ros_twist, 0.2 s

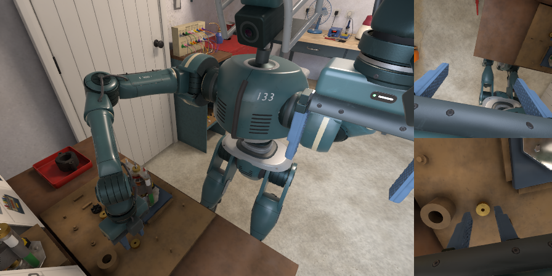R 498 -106 53, 0 0 -100, -100 1 0, 38. L 380 258 448, 0 0 -100, 0 -100 0, 110. Base. Camera 635 229 640, -65 -45 -61, -58 82 1

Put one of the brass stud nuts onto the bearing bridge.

right_twist: {linear: {x: -0.001, y: -0.001, z: -0.005}, angular: {x: 0.00, y: 0.00, z: 0.00}}
right_gripper: {position: 0.038}
left_twist: {linear: {x: 0.000, y: 0.000, z: 0.000}, angular: {x: 0.00, y: 0.00, z: 0.00}}
left_gripper: {position: 0.110}
cmd_vel: {linear: {x: 0.000, y: 0.000}, angular: {z: 0.00}}
